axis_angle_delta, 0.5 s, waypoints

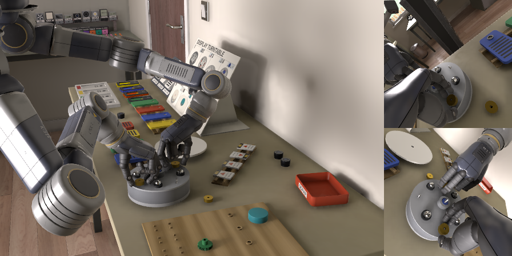R 373 -37 66, -1 1 -100, 96 29 0, 27, tips 15 26 124, 23 68 125, 6 68 125, -10 40 66, -21 39 59. L 475 46 65, 0 0 -100, 98 19 0, 27, tips 15 -26 124, 24 -69 126, 6 -68 125, -10 -41 64, -22 -39 59. Base. Camera 344 -1062 596, 15 92 -36, 99 -17 -2

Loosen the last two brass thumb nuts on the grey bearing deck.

right position: -0.1 0.0 -0.1; rotation: -0.02 -0.01 -1.00 20.1; gripper: 2.8; thumb: 0.0 0.0 0.0; index: 0.0 0.1 0.0; middle: 0.0 0.0 0.0; ring: 0.0 0.0 0.0; little: 0.0 0.0 -0.1
left position: -0.1 0.0 0.0; rotation: 0.02 -0.01 -1.00 20.1; gripper: 2.7; thumb: -0.1 -0.1 0.0; middle: 0.0 0.1 0.0; ring: 0.0 0.0 0.1; little: 0.0 0.0 0.0
base: 0.0 0.0 0.0
